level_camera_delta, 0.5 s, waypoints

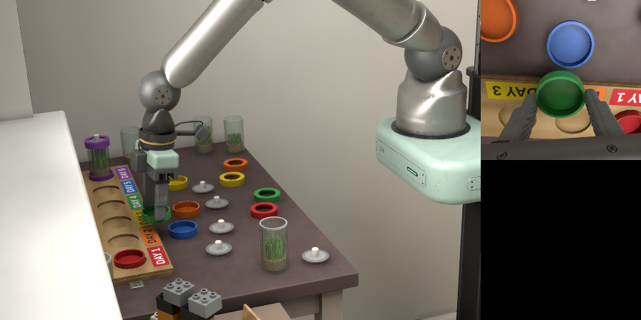R -193 599 1343, -13 99 -6, 43 0 -90, 54. Camera 659, -2 36 93, 100 5 0

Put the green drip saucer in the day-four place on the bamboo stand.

R417505595500515500498
